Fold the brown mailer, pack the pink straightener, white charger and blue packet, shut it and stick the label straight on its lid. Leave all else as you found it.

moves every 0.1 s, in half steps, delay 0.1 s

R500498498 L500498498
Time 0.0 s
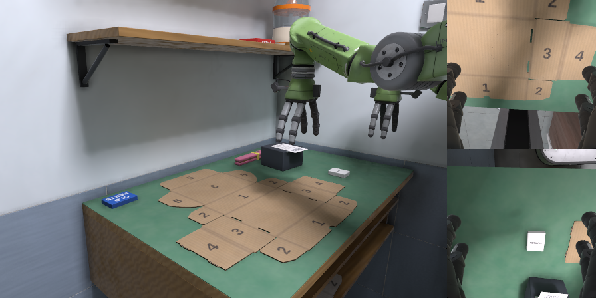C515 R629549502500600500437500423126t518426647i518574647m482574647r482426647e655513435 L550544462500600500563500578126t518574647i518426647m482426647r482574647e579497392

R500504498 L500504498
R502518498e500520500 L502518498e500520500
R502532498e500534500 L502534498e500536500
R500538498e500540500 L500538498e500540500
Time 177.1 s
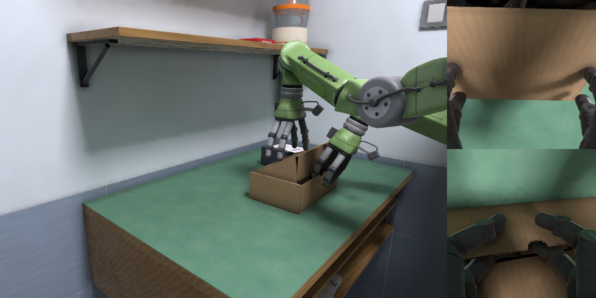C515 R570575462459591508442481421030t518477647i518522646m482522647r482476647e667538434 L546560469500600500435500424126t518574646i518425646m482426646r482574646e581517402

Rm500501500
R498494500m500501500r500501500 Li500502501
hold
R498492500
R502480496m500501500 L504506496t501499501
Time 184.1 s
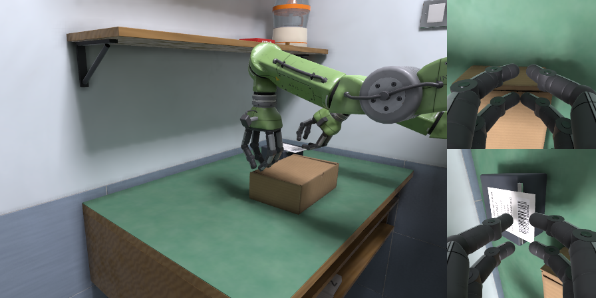C515 R572563520454571554546571446017t518484647i518516647m482516647r482484647e660534440 L524561447501600500424500565004t518511647i518491647m482492648r482506647e575511391

R496526504 Lt500495500i500505499m500504499
R493544508 Lt500495500
R489540515 Lt500494497i500510495m500512495r500489495
R485528519 Li500510496m500511495r500490495
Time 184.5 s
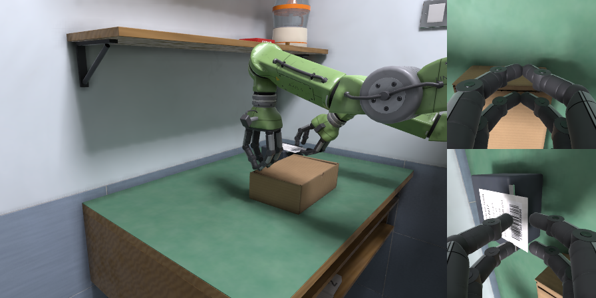C515 R570570523454571554546571446017t518484647i518516647m482516647r482484647e659535441 L524561447501600500424500565000t518507647i518494647m482493648r482506648e575511391

R481514521 Lt500497498i500507497m500508497r500493497
R483502519 Lr500493497
Lm500507497r500494497
R498498502
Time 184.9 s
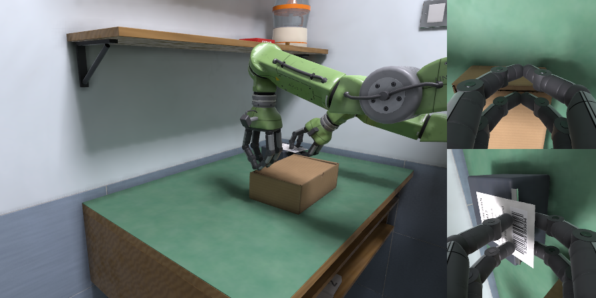C515 R566572526454571554546571446017t518484647i518516647m482516647r482484647e655534444 L524561448501600500424500565000t518507647i518495647m482494648r482506647e575511391

Lm500507497
Lt500497498i500505498m500506497
R502496498t500504500i500496500m500497500r500504500 Lr500494497
R502494498t500505500i500495500m500495500r500506500
R502490498t500505500i500495500
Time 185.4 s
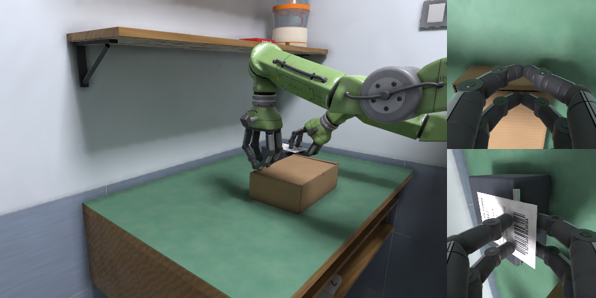C515 R566572527454571554546571446016t518484647i518516647m482516647r482484647e655534444 L524561447501600500424500565000t518508646i518495647m482494647r482506647e575511391

R504490496t500505500i500495500m500495500r500506500
R504490496t500505500i500495500m500495500r500506500 Lm500505497r500495497
R504492496t500505500i500495500m500495500r500506500
R504494496t500505500i500494500m500495500 Lt500497499
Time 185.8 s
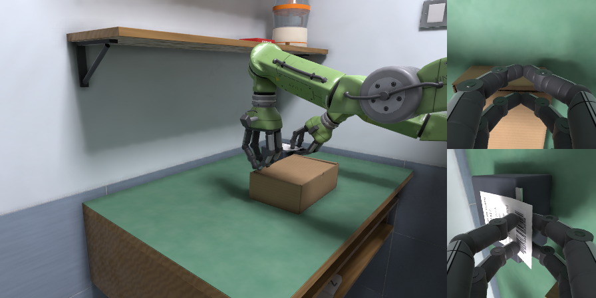C515 R567570526454571554546571447002t518492647i518509647m482509647r482492647e655534444 L524561447501600500424500565000t518508646i518495647m482494647r482506647e575511391

Rt500502499i500497499m500497499r500504498 Lr500495498
R504500496t500505497i500493496m500492496r500509495 Li500504498
Rt500508495i500488493m500488493r500514492
R504498496t500509495i500487493m500488493r500515492
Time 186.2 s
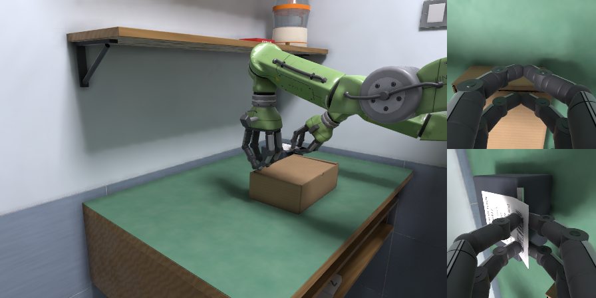C515 R567570526454571554546571447000t518493647i518507647m482508647r482493647e656534444 L524561448501600500424500565000t518508646i518495647m482494646r482506646e575511391

Ri500488494m500489495 Lm500504498
R506494494500500502500i500489495
R507478492506500508500r500513494 Lr500496498
R509458487513500511500 Lt500498499
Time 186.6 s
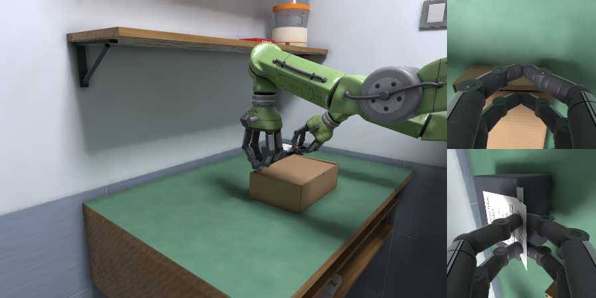C515 R568569525453570554545572447000t518494646i518506646m482506646r482494646e657535442 L524561447501600500424500565000t518508646i518495647m482494646r482506646e575511391

R511440479515500511500
R510436465513498511500
R500448438513496511500
R489464413515494513500
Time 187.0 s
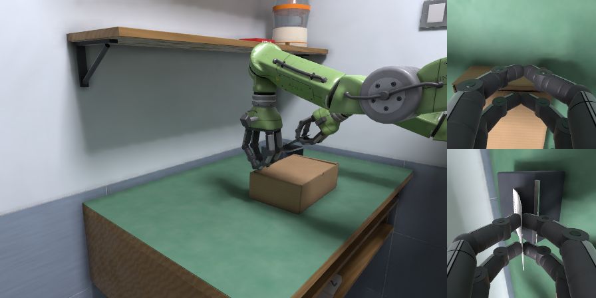C515 R569558521448561560540579454000t518494646i518506646m482506646r482494646e662535438 L524561448501600500424500565000t518508646i518495646m482494646r482506646e575511391

R482472399515492513500
R482476397515490515500
R482482397515490515500 Lm500504498
R481490395513490515500
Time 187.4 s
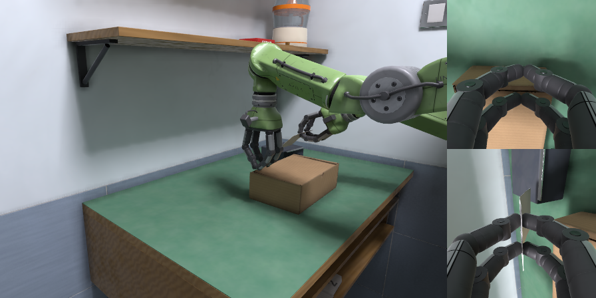C515 R566551501440549563534587465000t518494646i518506646m482506646r482494646e673535432 L524561447501600500424500565000t518508646i518495646m482494646r482506646e575511391

R479496395513490515500
R481508395513490515500
R482522397513490515500
R484528409513492515500
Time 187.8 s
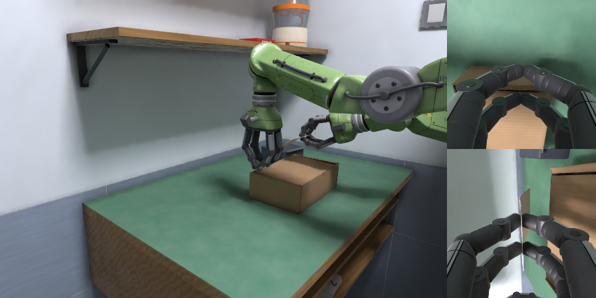C515 R561550479431536563527593476000t518494646i518506646m482506646r482494646e681536433 L524561447501600500424500565000t518508646i518495646m482494646r482506646e575511391

R491518446507494510500
R497506480
Lr500497498
hold
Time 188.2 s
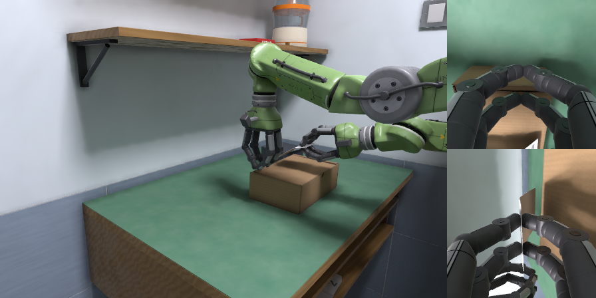C515 R559553467426528562521596482000t518494646i518506646m482506646r482494646e681537436 L524561447501600500424500565000t518508646i518495646m482494646r482506646e575511391

Lm500503498
hold
R502500502
hold
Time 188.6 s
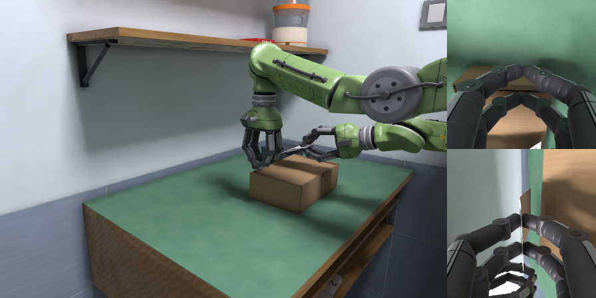C515 R559553467426528562521596482000t518494646i518506646m482506646r482494646e682537435 L524561447501600500424500565000t518508646i518495646m482494646r482507646e575511391

hold
R500502500 L502498502
R496514502502504500500 L509498515
R494526502502506498500 L518500531
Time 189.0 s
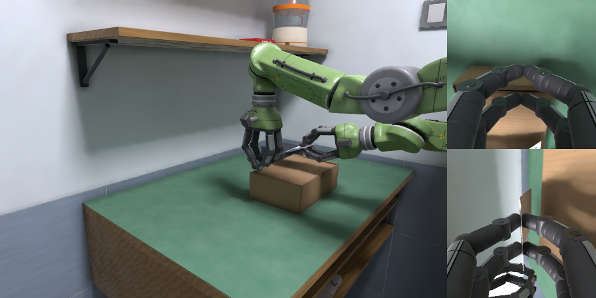C515 R559554467426528562521596482000t518494646i518506646m482506646r482494646e682537435 L524561448501600500424500565000t518508646i518495646m482493645r482506645e575511391

R498530500493504490500 L520500539
R506528498485500483500 L522500539
R512524493483500481500 L522498539500500502500
R511518489485500483500 L522500537i500503498
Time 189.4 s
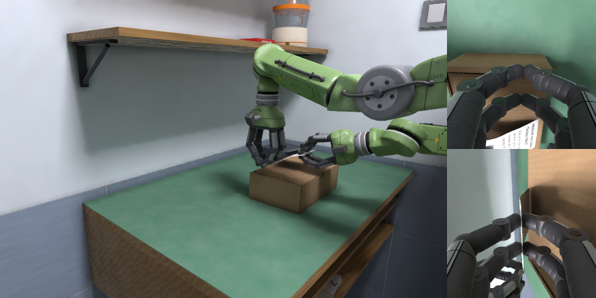C515 R558560468430535562527594477000t518494646i518506646m482506646r482494646e679537435 L528561455501600500424500565000t518508646i518495646m482493645r482506645e575510395

R505510492491500489500 L522500537
L522500539
L533504544
L543508549
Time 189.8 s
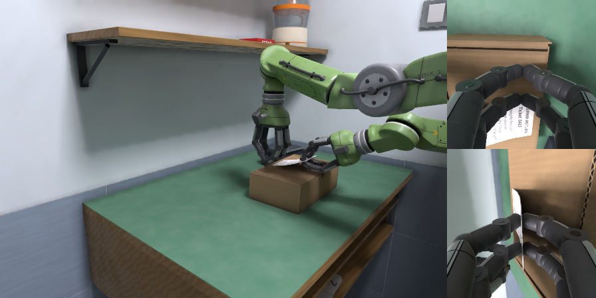C515 R560563466434545560535589471000t518494646i518506646m482506646r482494646e678537435 L533561465500600500424500565000t518508646i518495646m482493645r482506645e576509402

L549510553
Rt500509496i500491496 L547512549
L537514540
R502498498 L526518526
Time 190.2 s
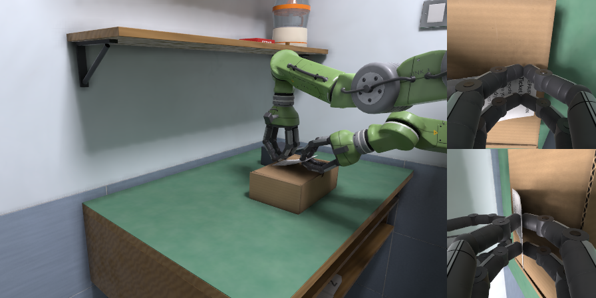C515 R560563467434545560535589471000t518494646i518506646m482506646r482494646e678537435 L543564476500600500424500565000t518508646i518495646m482493645r482506645e578509408

L515520513
L504520502
L500518498m500504499
L500520496t500496498i500508497m500508497r500492497
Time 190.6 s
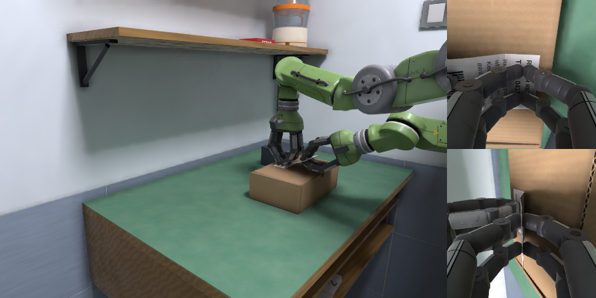C515 R560563466434545559535589471000t518494646i518506646m482506646r482494646e678537435 L545568479500600500424500565000t518507646i518495646m482493645r482506645e579510409

L502520496t500490495i500517492m500517492r500484492
Lt500486493i500523488m500523488r500477488
Lt500486493
hold
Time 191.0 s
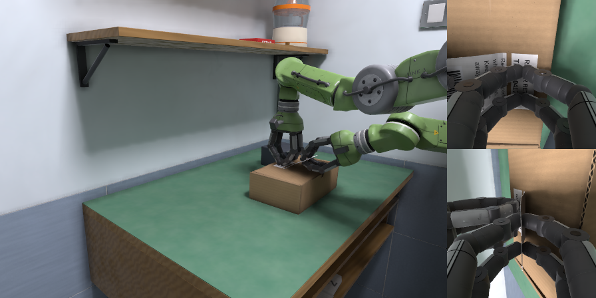C515 R560563466434545560534589471000t518494646i518506646m482506646r482494646e678537435 L545568479499600501424499564000t519506645i518495645m482495645r482505645e579510409

Lm500523489r500478489
Lt500486494
R500498500t500506497i500492497m500492497r500510496 Li500523488
R498492502498500498500t500502499i500497499m500497499r500503499 Lm500523488r500477488
R496486502t500499500i500501500m500501500r500499500 L502520494498500498500t500485493m500524488
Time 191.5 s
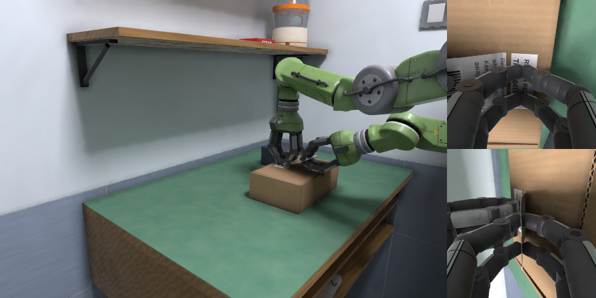C515 R560563466434545559535589471000t518494646i518506646m482506646r482494646e678537435 L545568479499600501424499565000t519506645i518496645m482495646r482505645e578510409

R498486500498500496500t500499500i500501500m500501500
R502492498496500496500t500498500i500502500m500502500r500498500 Lr500477488
R506498496496500496500t500497500i500501499m500502499r500498499
R508498494498500496500t500494500i500504498m500506499r500493499
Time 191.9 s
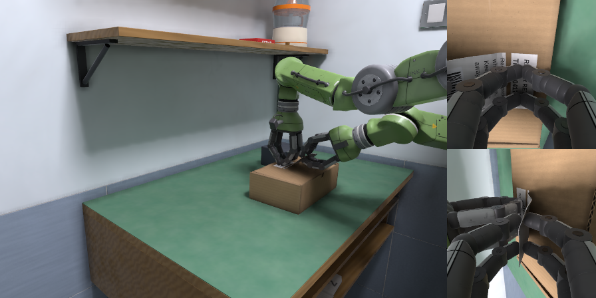C515 R559561466435548558537587468002t518493646i518511648m482509646r482492647e677537435 L545568479500600501424499565000t519505645i518495646m482495646r482504646e578510409

R511498491t500492500i500506498m500508500r500492500
R513498491i500505498
R517500489t500496501i500501497m500504501
R521498487r500498500
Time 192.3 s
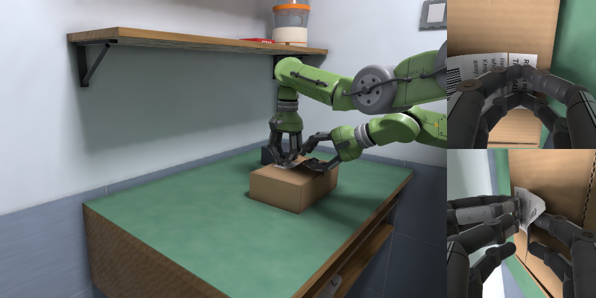C515 R560561465435549557538587468021t518485646i518522649m482516646r482485646e678536435 L545568479500600501424499564000t519505645i518495646m482494646r482504646e578510409

R525498484t500499500i500496496
R525498484t500499500i500495496r500499500
R525500482i500495496
R527500478i500495496
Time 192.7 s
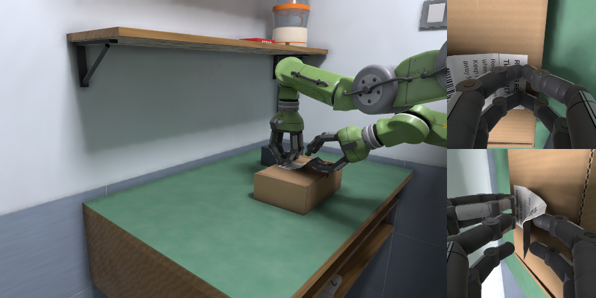C515 R565561462434549557537587468020t518483647i518519646m482516646r482483646e682536436 L546568479500600501424500565000t519505646i518496646m482495646r482505646e578510409

R531500476
R531500476i500498499
R530504474i500499501
R529506476i500500502
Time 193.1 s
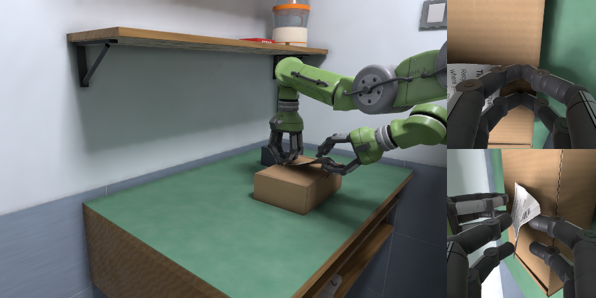C515 R571561458435550558538587468016t518483647i518515643m482516646r482483646e685535438 L545568479500600501424499565000t519505645i518495646m482495646r482505646e578510409

R517504485i500500502
Ri500501502
hold
Ri500501501
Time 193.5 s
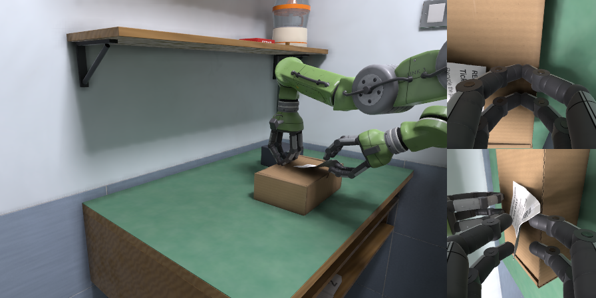C515 R574561455435550558538587468017t518483647i518516646m482516646r482483646e688534440 L545568479500600501424499565000t519505645i518495646m482495646r482505646e578510409

hold
hold
R496502500
R496502498
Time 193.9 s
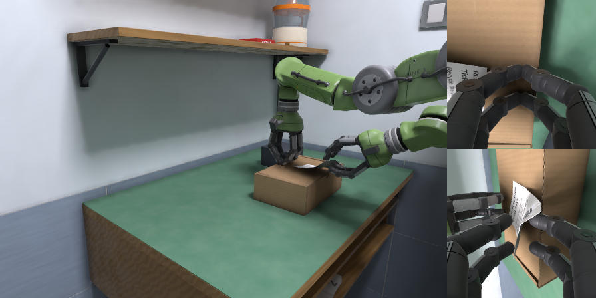C515 R574562455435550558538587468018t518483647i518517647m482516646r482483646e688534440 L545568479500600501424499565000t519505645i518495646m482495646r482505646e578510409

R496502498i500501501
hold
hold
hold
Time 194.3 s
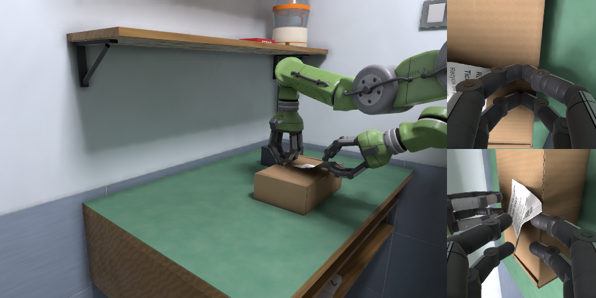C515 R573562455435550558538587468019t518483647i518518647m482516646r482483646e687535440 L545568479500600501424499565000t519505645i518495646m482495646r482505646e578510409

hold
R498500500504504500500i500499499
R498500500506510500500
R496500498508512498500
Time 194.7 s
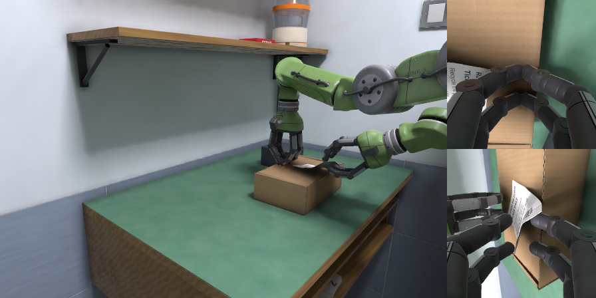C515 R573562455436549560537587469018t518483647i518517647m482516646r482483646e687535440 L545568479500600501424499565000t519505645i518495646m482495646r482505646e578510409

R496502498508512498500
R496502498508514500500
R496502498508514500500
R496500500508512500500
